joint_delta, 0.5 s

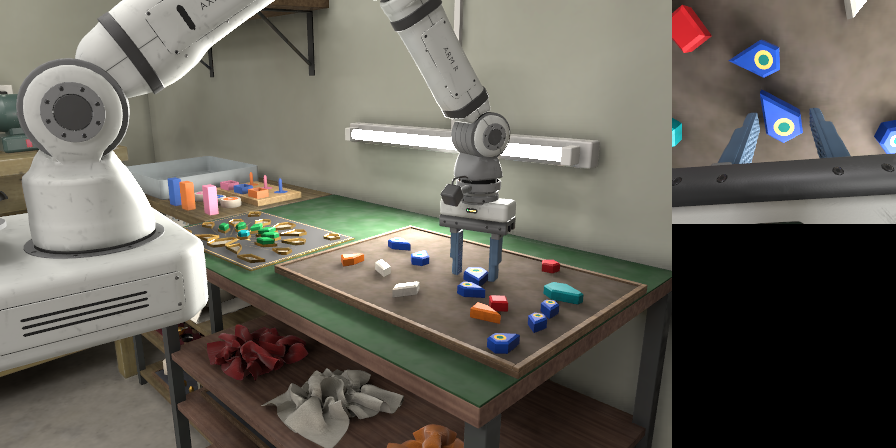R joints 14 50 97 0 33 -35, 608 -136 29, 0 0 -100, -37 93 0, 51. Torso joints 508. Base. Camera -53 -733 355, 53 81 -27, 83 -55 -3

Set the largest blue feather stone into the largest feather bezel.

R500500500500501500475 B500500500
